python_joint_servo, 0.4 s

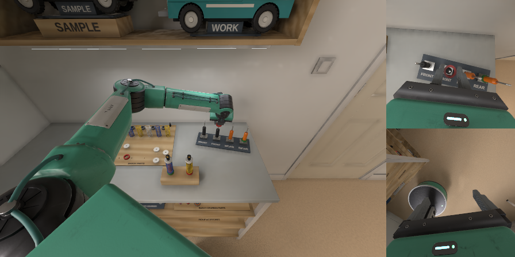R joints 11 78 -16 125 -102 93 -142, 413 -429 145, 0 0 -100, 0 -100 0, 110. L joints 88 36 -102 87 59 -71 -97, 746 239 145, 45 19 -87, 39 -92 0, 31. Torso joints 662. Base. Head 31 41. Camera 128 42 661, 64 38 -66, 51 -86 0
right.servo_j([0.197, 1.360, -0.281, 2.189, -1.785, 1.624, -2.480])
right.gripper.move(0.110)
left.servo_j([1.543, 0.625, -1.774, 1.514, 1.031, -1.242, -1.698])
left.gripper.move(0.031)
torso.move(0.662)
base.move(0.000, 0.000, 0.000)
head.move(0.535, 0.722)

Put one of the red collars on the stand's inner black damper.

left.servo_j([1.534, 0.622, -1.776, 1.508, 1.023, -1.235, -1.695])
left.gripper.move(0.021)
head.move(0.532, 0.723)
